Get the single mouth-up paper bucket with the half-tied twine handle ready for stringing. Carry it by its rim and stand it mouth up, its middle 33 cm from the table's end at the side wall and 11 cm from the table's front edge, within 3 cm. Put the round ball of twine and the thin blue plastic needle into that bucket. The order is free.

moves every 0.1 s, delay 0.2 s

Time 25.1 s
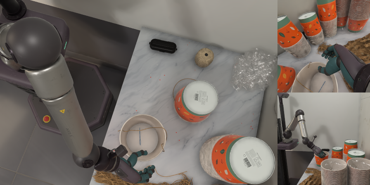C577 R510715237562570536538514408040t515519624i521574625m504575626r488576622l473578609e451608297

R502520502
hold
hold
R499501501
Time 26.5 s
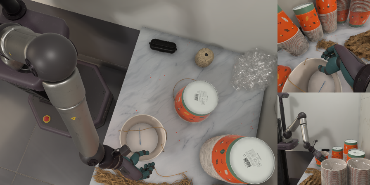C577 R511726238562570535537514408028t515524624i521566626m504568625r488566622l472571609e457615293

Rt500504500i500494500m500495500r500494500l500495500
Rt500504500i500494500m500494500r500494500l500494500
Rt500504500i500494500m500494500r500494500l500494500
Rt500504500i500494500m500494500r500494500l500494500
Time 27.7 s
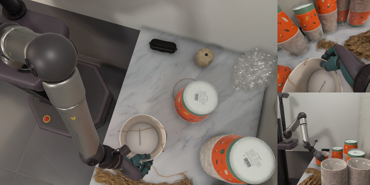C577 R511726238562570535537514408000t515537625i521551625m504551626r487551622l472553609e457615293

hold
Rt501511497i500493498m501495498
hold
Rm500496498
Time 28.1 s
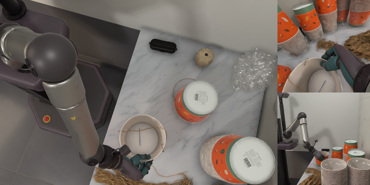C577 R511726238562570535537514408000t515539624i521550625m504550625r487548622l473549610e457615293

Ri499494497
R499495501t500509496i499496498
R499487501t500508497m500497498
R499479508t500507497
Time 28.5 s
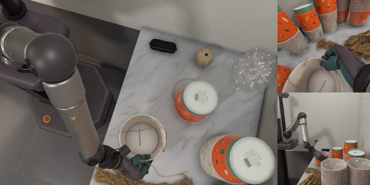C577 R511726238562570535537514408000t515538625i521549625m504550625r487548622l473548610e457615293

R499474521500502500500t500507498i500496499m500497499
R499475537500503500500t500506498i500497499
R500483553500505500500m500498499e491475542
R500490563500505500500e495479546
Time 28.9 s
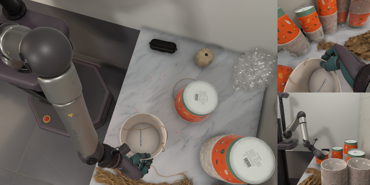C577 R511721239562570535536514408000t515538624i521550625m504550625r487548622l473548610e455611296

R499497569500506500500i500498499e498483550
R499499570500506500500e498486551
R498501570500506500500e499489553
R498506565500506500500
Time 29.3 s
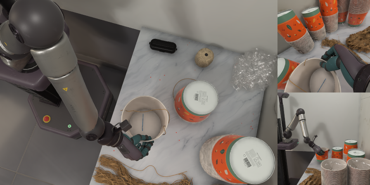C577 R512717256564570532531514406000t515538624i521550625m504550625r487548622l473548610e453604309

R498514553500505500500
R498521539
R499524522501502500500
R499521511
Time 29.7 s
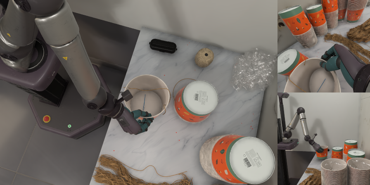C577 R512718276566570527525514404000t515538624i521550625m504550625r487548622l473548610e454602325

R499514504
hold
hold
R499500500
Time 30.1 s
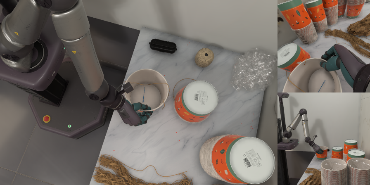C577 R512725282566570527524514404000t515538624i521550625m504550625r487548622l473548610e460606328

hold
hold
hold
hold
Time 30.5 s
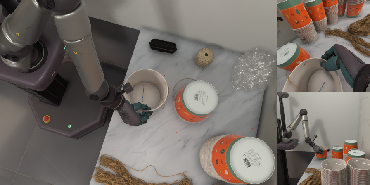C577 R512725282566570527524514404000t515538624i521550625m504550625r487548622l473548610e460607328

hold
Rt500505499i499497499
hold
hold
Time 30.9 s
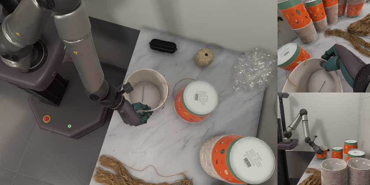C577 R512725282566570527524514404000t515538624i521550625m504550625r487548622l473548610e460607328

hold
R499500500t500503499i500498499m500499499
R499501500t500501500i500499500m500499500
R499500500t500498500i500502500m500502500r500502500l500502500
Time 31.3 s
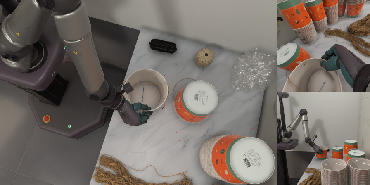C577 R512725282566570527524514404000t515538625i521550625m504550625r487548622l473548610e460607328

R499499500t500496500i500505500m500504500r500504500l500504500
R499497500t500493500i500509500m500510500r500510500l500507500
R498494499t500482500i500520501m500516500r499526502l499525500
R497486499t500473499i500527500m500525500r499534500l499527501
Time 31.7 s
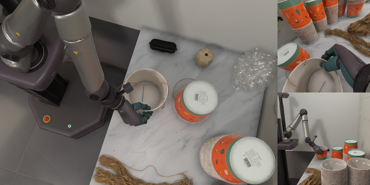C577 R512726282566570527524514404003t515535625i521553625m504553625r487550622l473551609e461607328

R496476499t500466499i500534500m500534500r500536499l499534498
R498461502499498499500t500467498i500536498m500539500r501530499l500532493
R502451507498496499500r501520499l500521494e450467508
R514454520496490498500r501511499l501511495
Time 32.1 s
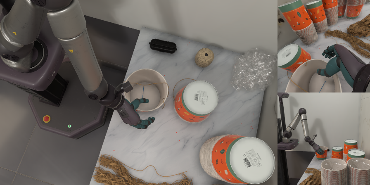C577 R512721282566570527524514404067t515504625i521586626m504585626r487588623l471585610e457604328

R527464534494484497500r500507499l501506497
R538476545493479496500
R544483551492476496500l500502499
R546486553492475496500
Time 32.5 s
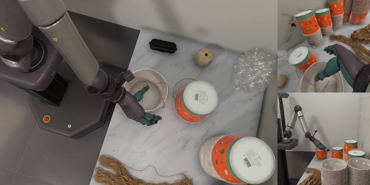C577 R516708288565570531534510406096t515488623i521605624m504606625r488605622l472603603e444596331

R546487554492475496500e508505510
R547487554492475496500l500501500e510506509
R547488555492475496500e512508508
R547491554492475496500e516510506
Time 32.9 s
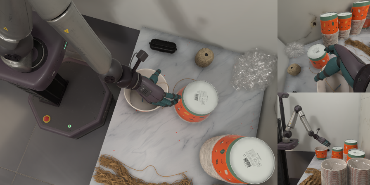C577 R531704305558571541557500418096t515488623i521605624m504606625r487607622l472604603e444596334

R547496552492476496500
R549506548491476497500
R550518544490477498500
R550533537488478499500
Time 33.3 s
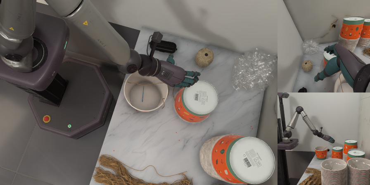C577 R545702321549573548576492436096t515488623i521605624m504606625r487607622l472603603e449599336

R547544530488481500500
R542549523489484500500e548546508
R535549517490487501500e542545508
R526540512492490501500
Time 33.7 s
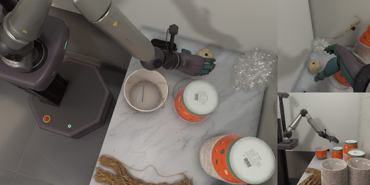C577 R561712333537579549589485457096t515488623i521605624m504606625r487607622l472603603e461608337

R518530508494493500500
R510517504
R505508501
hold
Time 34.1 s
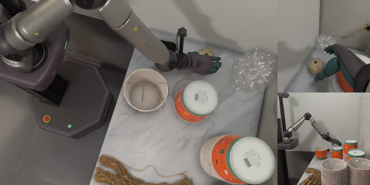C577 R569724336531583546593483468096t515488623i521605624m504606625r487607622l472603603e472620338

R500500499
hold
hold
hold
hold
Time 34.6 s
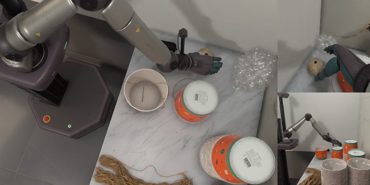C577 R570726337531583546593482469096t515488623i521605624m504606625r487607622l472603603e474622339

R498499499
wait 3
R499499499
hold
Ri501501500m501500500r500492501l499500500
Ri502501500r500462496l501481506
Ri503500500m502500500r502437470l505450497
Rr502446450l508438471
Rr502471453l505458452
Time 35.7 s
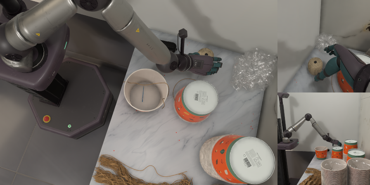C577 R570726336531583546593482469096t515488623i522606624m504606625r487594623l472599605e474622339

Rr501495472l502485463
Rr501500490l500500481
hold
Rr500500498l500501497
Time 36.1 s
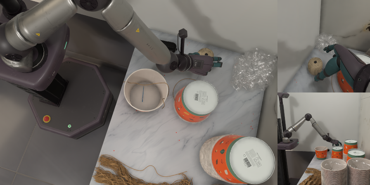C577 R570726336531583546593482469096t515488623i524606624m506606625r490539571l479538566e474622339

Rr500500499
R500504501l500500499
R503513505
R506523509
R508532513
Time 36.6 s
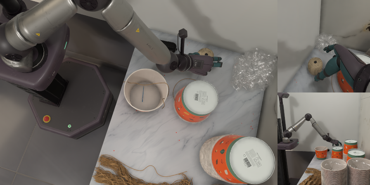C577 R570726336531583546593482469096t515488623i524606624m506606625r490540566l478539560e474622339

R509535514500500500500
R508534514e515531514
R507530513
R506525511
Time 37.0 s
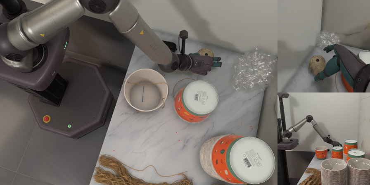C577 R572734340531583546593482469096t515488623i524606624m506606625r490540566l478539560e478629341

R504517508
R502510504
hold
hold
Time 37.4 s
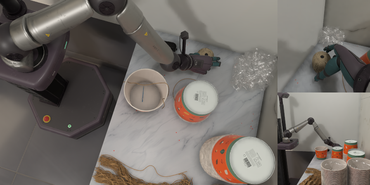C577 R575743343531583546593482469096t515488623i524606624m506606625r490540566l478539560e482637344

hold
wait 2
Rt500517501i500484501m500488500
hold
Rt500514501i500487501m500489500
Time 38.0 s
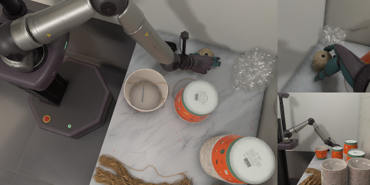C577 R575744344531583546593482469096t515488623i524605624m506606625r490540566l478539560e482638345

Rt500512500i500488500m500488500
Rt500508500i500495500m500488500
Rt500502500i500501500m500489500
Rt501507500i499499500m500502500r500500499
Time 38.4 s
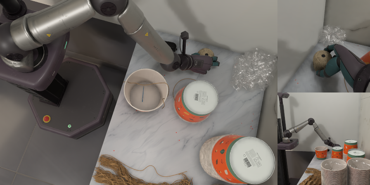C577 R575744344531583546593482469069t515505624i524588626m506589626r490540566l478539560e482638345

Rt501514500i499496500m500500499r500500497l501501498
Rt501520499i499493500m500497499
Rt501517499m500494499r500500497l501501497
Ri500491500m500493499r500500497
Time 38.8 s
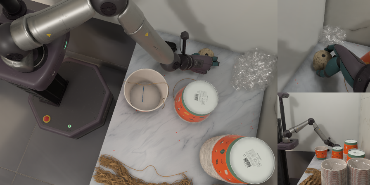C577 R575744344531583545593482469068t515507624i524590625m506590625r490540565l479539559e482638344

Rr500500497l500500498
Rr500500497l500500498
hold
Rr500500497l500501498
hold
Rr500501498l500501498
R498492499
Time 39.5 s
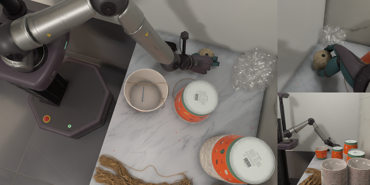C577 R575744344531583546593482469067t515507624i524589625m506589625r490540559l479540554e482638345

R498481498r499501499l500501498
R495466495
R490453491501499499500r500501499e483464488
R482445484503498498500e478458482
R471444476506496496500e475456476
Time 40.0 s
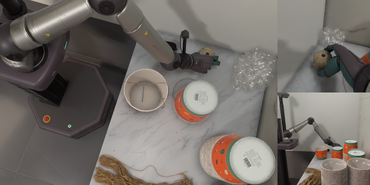C577 R575741343531583545593482469067t515507624i524589625m506589625r490541557l478542552e481635344

R462446469508494495500i499491500r499501499
R456448464509493494500
R451452462508493494500
R447456460506493494500
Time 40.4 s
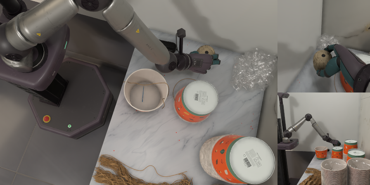C577 R568724338533580550594480471067t515507624i524589625m506589625r490542556l478542551e474621338

R443463458502493495500
R439470457498493495500
R437477457494493496500e470475485
R435484458490494497500
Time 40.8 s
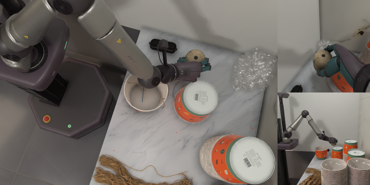C577 R553710326534575557594476476067t515507624i524589625m506589625r489542556l478542551e464610328

R434490458486494498500
R433495459483495499500
R436499461482495500500
R441501464482496500500
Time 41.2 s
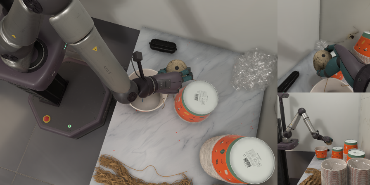C577 R534704314533578553594471484067t515507624i524589625m506589625r489542556l478542551e454603324

R451502471484497500500
R462502477488498500500
R475501485492498500500
R485501492
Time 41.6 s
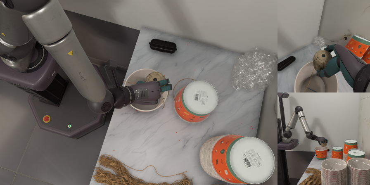C577 R515705302531587538595468494067t515507624i524589625m506589625r489542556l478542551e446598322

hold
R497500499499500500500
R498499500
hold
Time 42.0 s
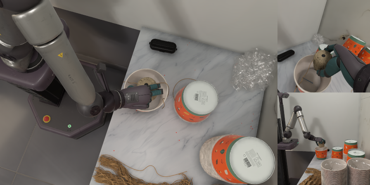C577 R509705299531589533595468498067t515507624i524589625m506589625r489542556l478542551e444596322

hold
R499505500498500503500
R500512501496500505500
R500523503493501509500
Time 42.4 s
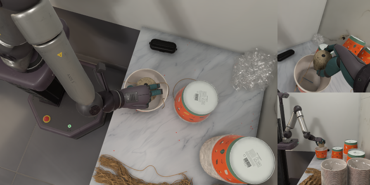C577 R509705299531589532595468498067t515507624i524589625m506589625r489542556l478542551e444596322

R500532505491501513500
R500540506488502516500e519510516
R500545506487502518500e524514519
R500549506487502518500
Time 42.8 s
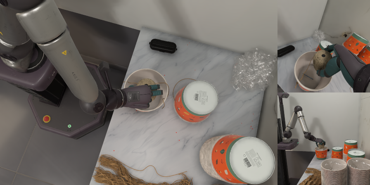C577 R509711299524593527597476499067t515507624i524589625m506589625r489542556l478542551e446597323

R499550507488502516500
R498548507489502514500
R498544506491501511500
R498535504494501508500
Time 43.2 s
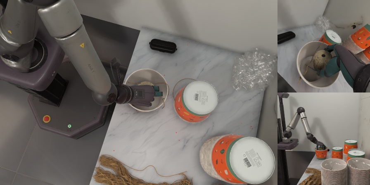C577 R509726301506599515600494499067t515507624i524589625m506589625r489542556l478542551e454602329

R498527502
R498516501
R499508500499500500500
hold
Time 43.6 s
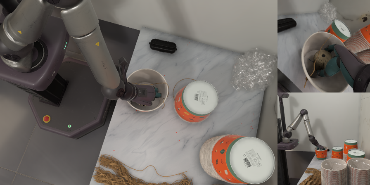C577 R508738302496600507600505498067t515507624i524589625m506589625r489542556l478542551e462608332

R499500499
hold
hold
hold
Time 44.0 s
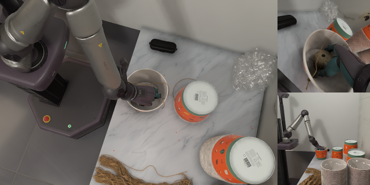C577 R508740302495600506600505498067t515507624i524589625m506589625r489542556l478542551e464610332

R499498500t501514499i499492500m500494500r500501500
Rt500506500i500497500m500497500
R499497500t500499500i500501500m500501500r500499500
R499496500t500498500i500503500m500503500r500499500
R499489498502500498500t500496500i500505500m500505500
